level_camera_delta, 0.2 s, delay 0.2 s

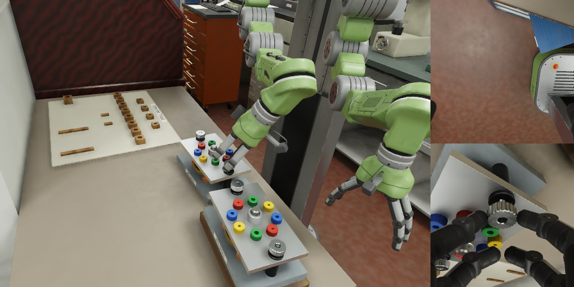R 51 412 592, -46 87 17, -39 -3 -92, 25, tips 19 -20 147, 18 21 147, -18 9 143, -18 -10 143. L 351 447 449, 0 100 0, -64 0 77, 126, tips 18 74 147, 18 -74 147, -18 -74 147, -18 74 147. Base. Camera 520, 4 53 84, 100 -7 0

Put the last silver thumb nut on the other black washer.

R498501493503444491509t500493499i500505499m500511501r500489501 L500500500 B500500500
